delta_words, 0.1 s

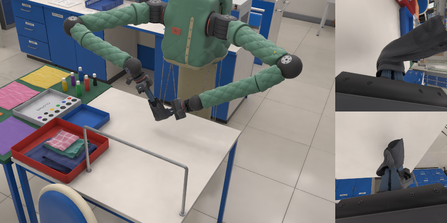R -41 1031 1653, 49 86 -11, 21 0 98, 3. L 20 1136 1665, -85 50 18, -34 -77 53, 3. Base. Camera 1242, 2 56 83, 100 -4 0

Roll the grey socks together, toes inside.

R right 1 down 4 near 1 tipaway 0 close 3 L right 0 tipaway 10 ccw 5 tipright 2 close 3 B500500500
